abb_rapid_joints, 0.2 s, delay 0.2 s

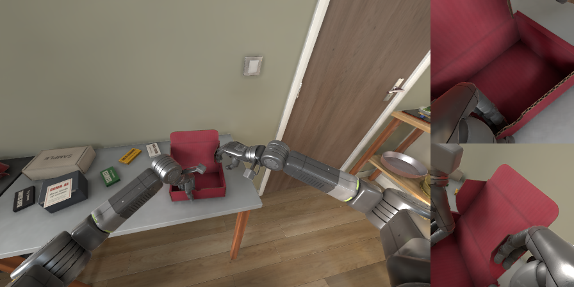R joints 46 56 -51 112 54 -37 15, 519 -165 924, 32 25 -92, 73 55 40, 29, tips 15 24 124, 23 68 125, 6 68 125, -10 41 67, -21 39 59. L joints 53 14 -59 88 44 -82 46, 472 -24 814, -34 -10 -94, -91 29 30, 0, tips 15 -32 124, 18 -45 123, 5 -45 121, -10 -40 59, -21 -40 54. Torso joints 288. Base. Head -14 37. Camera 96 -23 1389, 75 -19 -63, -24 -97 1
T_ROB_R: MoveAbsJ [46.0,55.6,-50.9,111.8,54.3,-37.3,14.6], vmax, fine, tool0;
T_ROB_R: g_MoveTo 28.9;
T_ROB_R: Set_thumb [15.4,24.3,124.2];
T_ROB_R: Set_index [23.5,68.2,125.4];
T_ROB_R: Set_middle [5.7,68.2,125.0];
T_ROB_R: Set_ring [-9.7,40.6,66.6];
T_ROB_R: Set_little [-21.1,39.0,59.5];
T_ROB_L: MoveAbsJ [52.5,14.1,-59.5,87.8,43.7,-81.7,45.5], vmax, fine, tool0;
T_ROB_L: g_MoveTo 0.0;
T_ROB_L: Set_thumb [15.0,-32.3,123.8];
T_ROB_L: Set_index [18.1,-45.3,122.8];
T_ROB_L: Set_middle [5.4,-45.0,121.1];
T_ROB_L: Set_ring [-9.7,-40.1,59.0];
T_ROB_L: Set_little [-21.4,-40.2,53.6];
Set_torso [287.5];
Set_base [0.0,0.0,0.0];
Set_head [-13.7,36.9];

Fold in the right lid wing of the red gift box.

T_ROB_R: MoveAbsJ [49.3,48.9,-53.8,104.4,50.5,-35.2,6.8], vmax, fine, tool0;
T_ROB_R: g_MoveTo 30.6;
T_ROB_R: Set_thumb [15.3,24.2,124.2];
T_ROB_R: Set_index [23.8,69.5,125.8];
T_ROB_R: Set_middle [6.4,69.3,125.1];
T_ROB_R: Set_ring [-9.7,40.8,66.5];
T_ROB_R: Set_little [-21.3,39.4,59.1];
T_ROB_L: MoveAbsJ [51.9,13.9,-60.0,86.8,43.9,-81.5,45.3], vmax, fine, tool0;
T_ROB_L: Set_thumb [19.1,-64.1,110.3];
T_ROB_L: Set_index [19.6,-36.1,118.4];
T_ROB_L: Set_middle [4.9,-37.3,117.3];
T_ROB_L: Set_ring [-9.7,-41.4,56.9];
T_ROB_L: Set_little [-21.6,-41.7,50.7];
Set_base [-0.1,0.0,0.0];
